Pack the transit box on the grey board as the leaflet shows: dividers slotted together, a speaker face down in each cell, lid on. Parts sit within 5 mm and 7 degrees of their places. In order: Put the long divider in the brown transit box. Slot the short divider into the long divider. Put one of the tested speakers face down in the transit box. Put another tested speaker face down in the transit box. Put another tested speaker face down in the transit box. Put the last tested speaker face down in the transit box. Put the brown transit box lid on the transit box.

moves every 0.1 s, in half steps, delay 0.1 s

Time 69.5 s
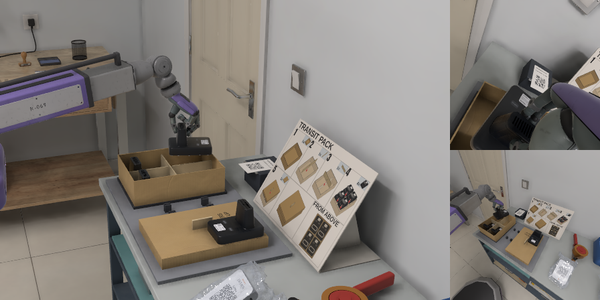C523 R471690729483598495596518522024t516527621i525566623m506566623r493529564l483531556e434638706

R484506521502470499500
R490504512502482499500
R495500504502492499500
hold
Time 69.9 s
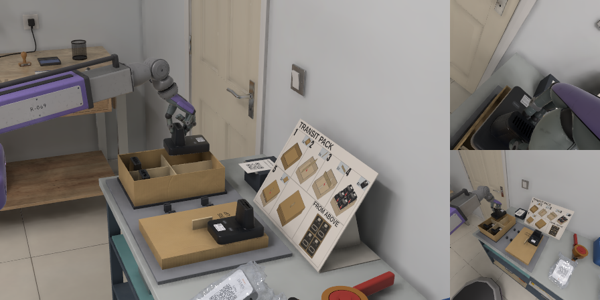C523 R469692732485599493591517537024t517527621i522566623m506565623r493529564l483531556e433640707

hold
hold
Rt502526490m500488495
R499496496
hold
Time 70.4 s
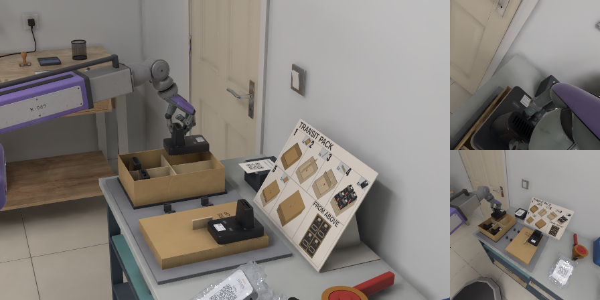C523 R469692732485599493591517537024t517527621i522566623m506566623r493529564l483531556e433640707

R500496496
hold
Rt501526490
hold
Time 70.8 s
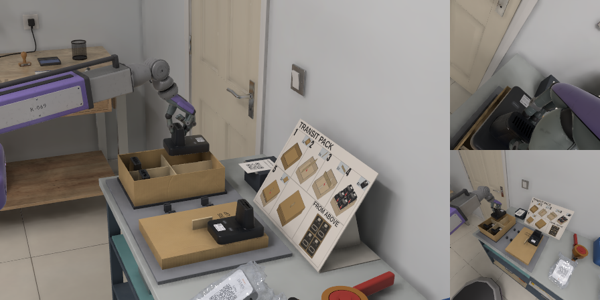C523 R469692732485599493591517537023t516527621i522566623m506566623r493529564l483531556e433640707

R499498496500498500500
R497504499501494497500
R497510499501494497500
R499514498499496498500
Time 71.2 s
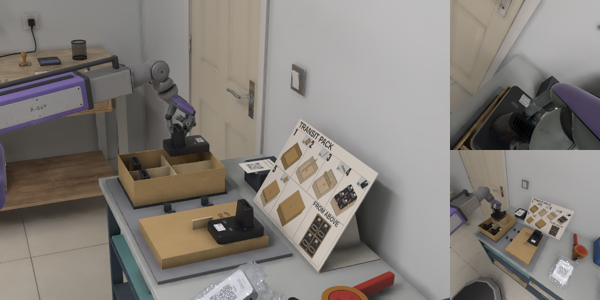C523 R469693732486599493591516539023t515527621i522566623m507566623r493529564l483531556e433640706

R499516498
R500516500502498499500
R500516500
R500514500
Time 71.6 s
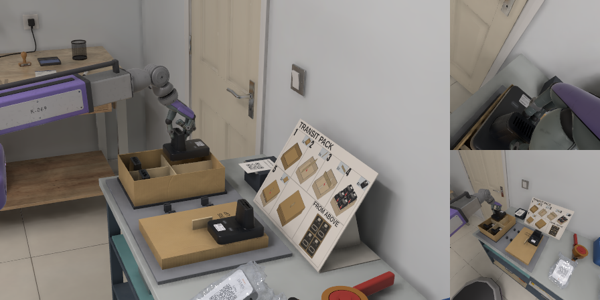C523 R469697733486599493590516541023t515527621i522566623m507566623r493529564l483531556e433645706

R500516500
R500520500
R499532498
R499544496
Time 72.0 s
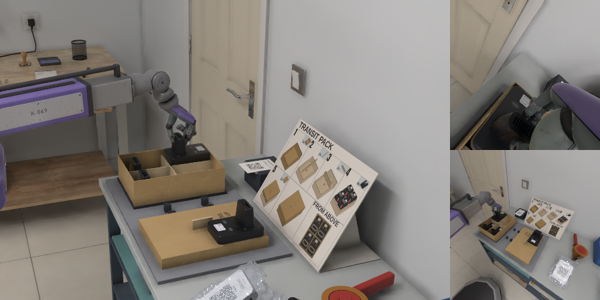C523 R470702733486599493590516541023t515527621i522566623m506566623r493529564l483531556e433647707

R499550496
R499554496
R499546496
R499532496t502525491i499482495
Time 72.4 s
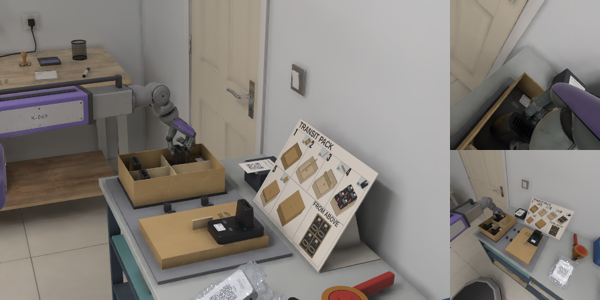C523 R470714733486599493590516541023t515527621i522566623m507566623r493529564l483531556e433659706

R499518496
R499508498
R499502498
hold
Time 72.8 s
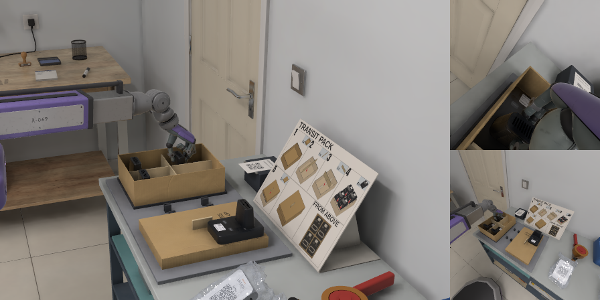C523 R470717733486599493590516541024t515527621i524565623m507566623r493529564l483531556e433661706

hold
R499498498500500500500t501520493i498487496m499490496
R499496498t500507498i500496499m500497499r500500499
Rt500499500i500501500m500501500r500500501
R499494498r499500500
Ri500501500m500501500r500500499
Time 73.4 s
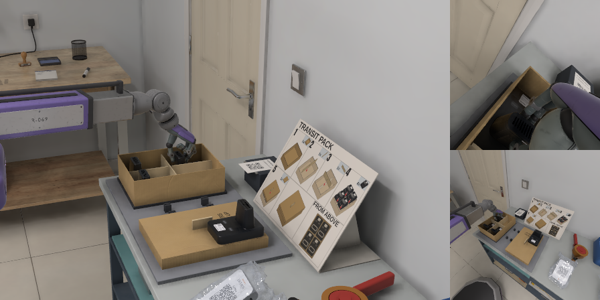C523 R470717733486599493590516541027t515525622i524567623m507567623r493529564l483531556e433661707

R497494497t500499500r500500499
R499488496t500498500i500503500m500503500
R499480498t500496500i500505500m500505500r500500503l500499503
R500464496500502500500t500497500r499499505l499500505
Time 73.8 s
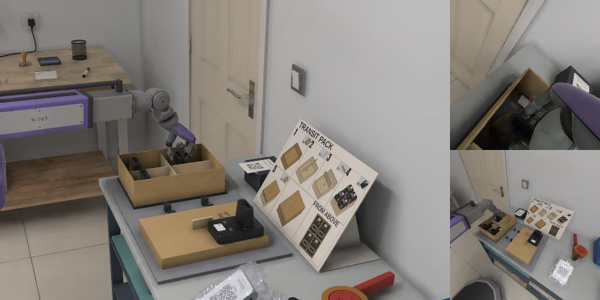C523 R470715733486599493590515541032t515523622i524570623m507570623r493529565l483531557e433659706

R501446491500506500500t500499500r499501509l499501510
R507434480500514500500
R514428469501526502500l500500503
R523434455499540503500r500501503l500501502
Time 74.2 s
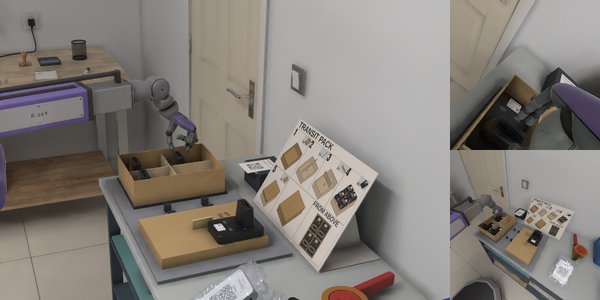C523 R471704730486599494593516534036t515522622i524573623m507573623r492530574l482531566e433652706

R530446439499552503500r500501503l500501502
R536460426499564503500r499501503l500501505
R540468419499570503500
R543476415499574503500r500501501l500500502
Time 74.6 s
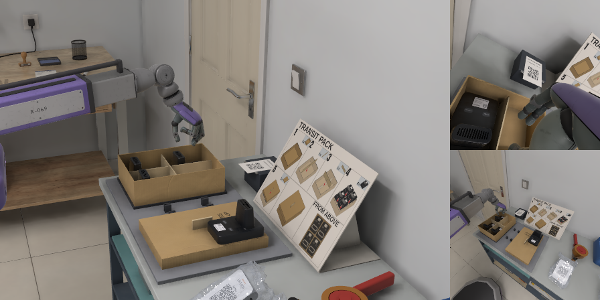C523 R477694718482598501598518496036t515522622i524573623m507573623r491531577l482532569e436642702

R543482415500574504500l500500501
R541490416501574504500
R541494416501574502500
R541498416499574503500
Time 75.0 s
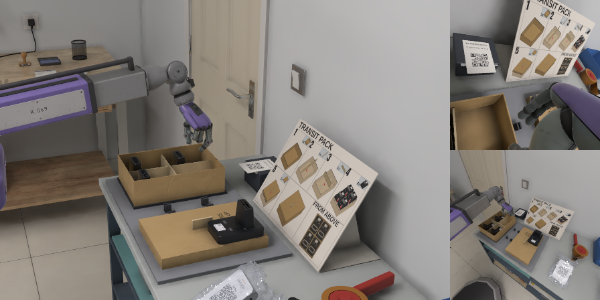C523 R486691701483598512582521447036t515522622i524573623m507573623r492532578l482532570e446639696

R539502417499574503500
R539504417501574502500
R539506417503574501500
R539506417503574501500
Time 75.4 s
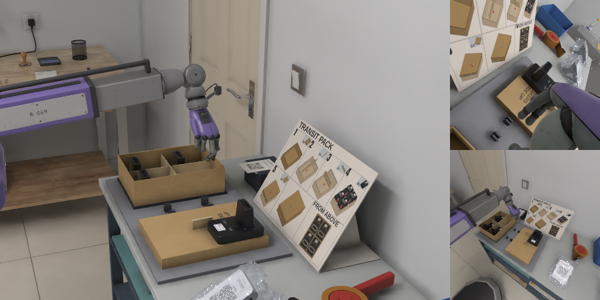C523 R494691685490597520544523413036t515522622i524573623m507573623r492532578l482532570e459638689

R540508414503574501500
R539508417503574501500
R539508417503574501500
R538506419503574501500
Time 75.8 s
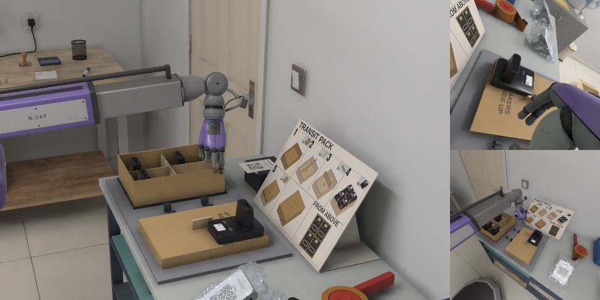C523 R503693668502597525493525404036t515522622i524573623m507573623r492532578l482532570e474639677

R537508417502574499500
R537510417502574499500
R538512419502572499500
R536514424501570497500
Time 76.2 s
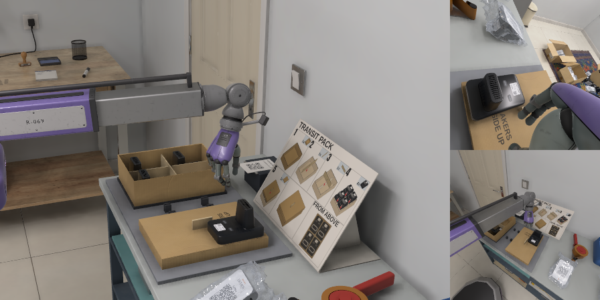C523 R512695651515596522444527421036t515522622i524573623m507573623r492532578l482532570e490641662

R533514430501566497500
R528512438501556497500
R522510451501544497500
R513506467500530500500
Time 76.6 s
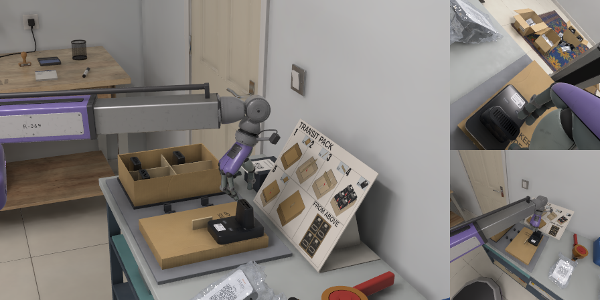C523 R519699637525596514417529453036t515522622i524573623m507573623r492532578l482532570e502643646

R508502482500518500500
R501500491
hold
R497498499
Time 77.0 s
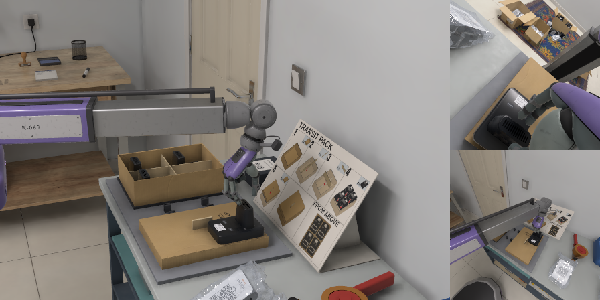C523 R521700634526596511412529463036t515522622i524573623m507573623r492532578l482532570e506644641

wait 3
R498498501
R497498503
hold
hold
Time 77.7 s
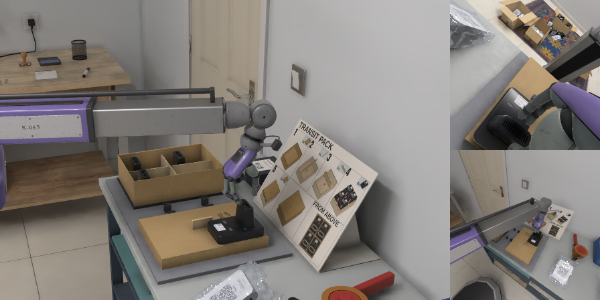C523 R521700634526596511412529463036t515522622i524573623m507573623r492532578l482532570e505644641

hold
R499502498t500496500i500504500m500504500
R499508498t500495500i500505500m500505500
R499520498
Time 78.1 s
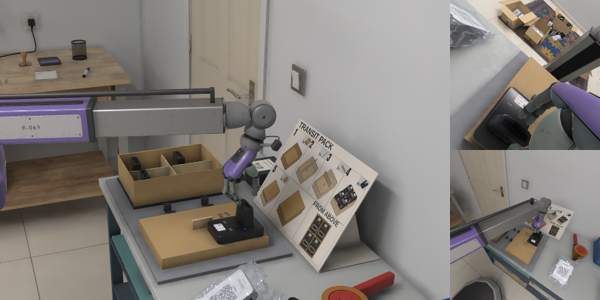C523 R521700634526596511412529463040t515520622i524575623m507575623r492532578l482532570e506645641

R499532498499500498500
R500538500
R500536500
R497528499
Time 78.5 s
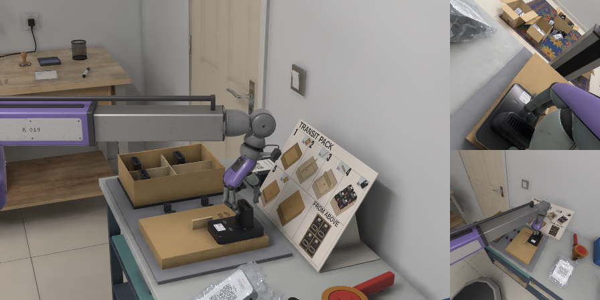C523 R521707634527596511412529463046t515517622i524578623m507578623r492532578l482532570e506650641

R497518499
R497506499
hold
hold
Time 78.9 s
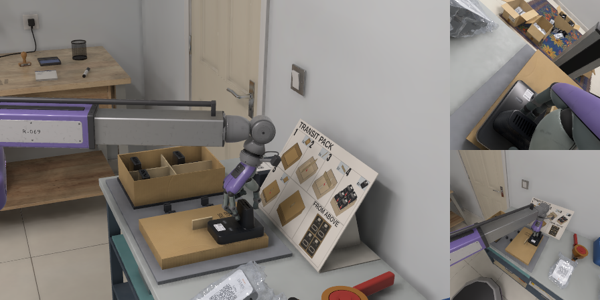C523 R521711634527596511412529463046t515517622i524578623m507578623r492532578l482532570e506654641

Rt500504500i500496500m500496500
Rt500505500i500495500m500495500
Ri500495500m500494500
Rt500503500i500495500m500494500
Rt500503500i500495500m500497500
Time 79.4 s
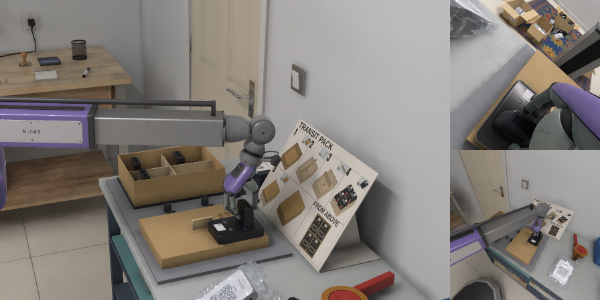C523 R521711634527596511412529463035t515522622i524572623m507572623r492532578l482532570e506654641

Ri500495500m500500499
Rt500503501i500494500m500502500
Rt500504500i500499500
Rt500501500i500501500
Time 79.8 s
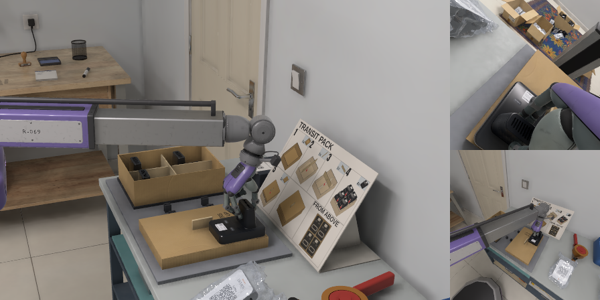C523 R521711634527596511412529463031t515524622i524568623m507572623r492532578l482532570e506654641

Rt501510497i499492498m499494498r500499498l501500499
Rt502521493i498485497m499488496r500499496l501499497
Rt503528488i497481495m499485494l502499496
Rt503528489m500489496r500499496l502499496
Rt503528488i498481495m500489496r500499496l502500496
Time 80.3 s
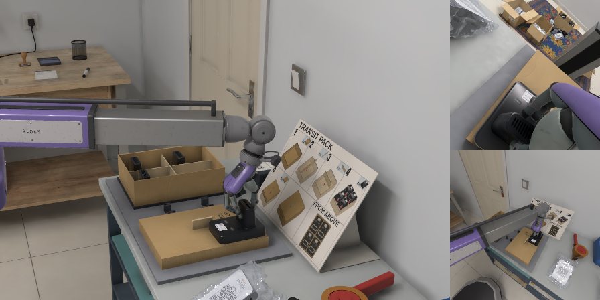C523 R521711634527596511412529463025t515527621i524567623m506567621r492531575l482531567e506654641

R497492499r500499496l501499496
R497482499r500499496l501499496
R499464498t503528489r500499496l501500496
R499444498t503527489m499488496r500499496
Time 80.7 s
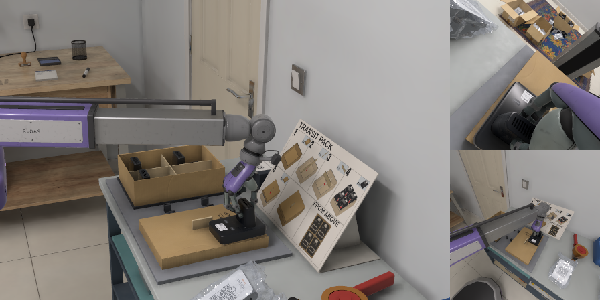C523 R521709634527596511412529463024t515528621i525567623m507568622r492529571l484530561e506651641

R496426501502498499500t504526490m499487495r500499496l500500498
R492410507500492500500r500499496l500500498
R489412515500480500500
R484422525498466501500
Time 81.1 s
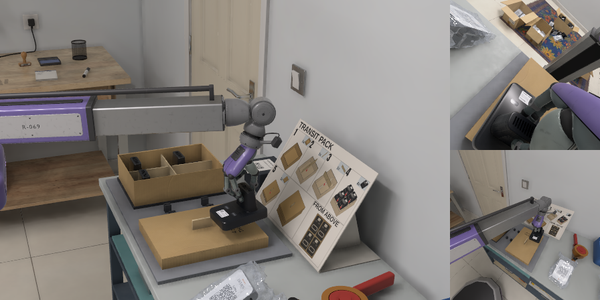C523 R521695635527596512413530461024t514529621i525567623m506568622r492528567l484530558e505641642

R477440536498452501500t505526490m499486495r500500497l500501500
R470456550499440503500
R466470558497432503500
R464482558496426501500
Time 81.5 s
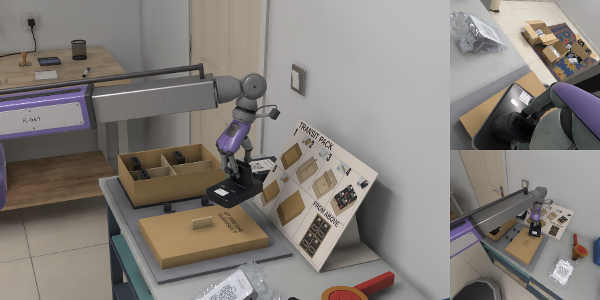C523 R516682644520596520434528431024t515528621i525567623m506568622r492528565l483531557e495629655

R465488560496424501500
R465492560496426501500
R466496562496424501500
R465498560498424501500
